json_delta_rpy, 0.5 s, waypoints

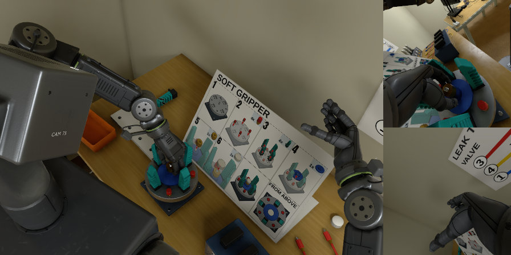R 514 -229 444, 17 97 17, 98 -15 -15, 81, tips 13 -10 103, 18 89 104, 3 90 105, -11 90 102, -24 88 86. L 419 79 114, 0 2 -100, 12 99 2, 33, tips 13 -16 105, 20 -62 105, 6 -62 106, -8 -34 51, -18 -33 47. Base. Camera -19 -284 998, 52 35 -78, 56 -83 0

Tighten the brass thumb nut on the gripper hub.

{"right": {"position": {"x": 1.2, "y": -2.1, "z": -0.7}}, "left": {"position": {"x": -1.3, "y": -3.1, "z": 1.7}, "rotation": {"roll": -0.7, "pitch": 0.3, "yaw": 32.8}, "grip": 0.42, "thumb": {"thumb_x": -0.3, "thumb_y": 0.1, "thumb_z": 0.0}, "index": {"index_x": 0.0, "index_y": -0.1, "index_z": 0.0}, "middle": {"middle_x": 0.0, "middle_y": -0.1, "middle_z": 0.0}, "ring": {"ring_x": 0.0, "ring_y": 0.4, "ring_z": 3.0}, "little": {"little_x": 0.0, "little_y": 0.0, "little_z": 3.0}}}
